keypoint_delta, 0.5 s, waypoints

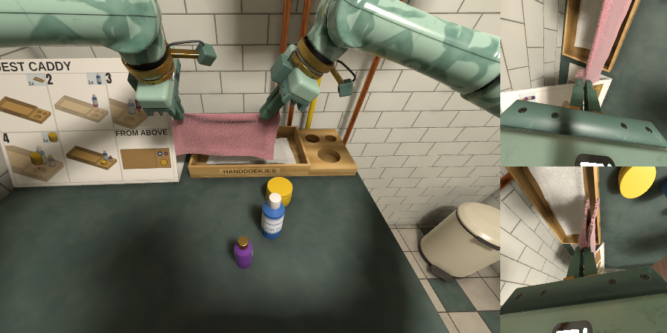R 35 217 402, -51 83 22, 3 27 -96, 4. L -154 216 397, -3 88 47, 1 47 -88, 4. Base. Camera 406, 0 69 73, 100 0 0

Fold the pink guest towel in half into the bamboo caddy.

R554517592505492519504494529 L551527574508477544508462545 B500500500
